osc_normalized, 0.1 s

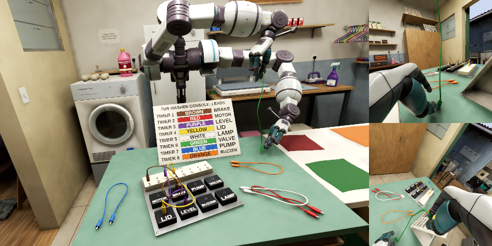R 537 318 393, 0 0 -100, 42 -91 0, 0, tips 20 46 153, 24 73 155, 9 56 79. L 580 365 46, 17 -62 -77, -88 27 -40, 16, tips 21 -32 153, 23 -84 155, 9 -54 93. Base. Camera 1442 -127 536, -93 8 -35, 11 99 -7

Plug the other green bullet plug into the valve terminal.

[0.000, 0.000, 0.000, 0.000, 0.000, 0.000, 1.00, 0.000, 0.000, 0.000, 0.000, 0.000, 0.000, 0.000, 0.000, 0.000, -0.007, -0.006, -0.006, 0.000, 0.000, 0.000, 0.87, 0.006, -0.027, -0.006, 0.007, 0.027, -0.006, 0.000, 0.000, -0.013, 0.000, 0.000, 0.000]
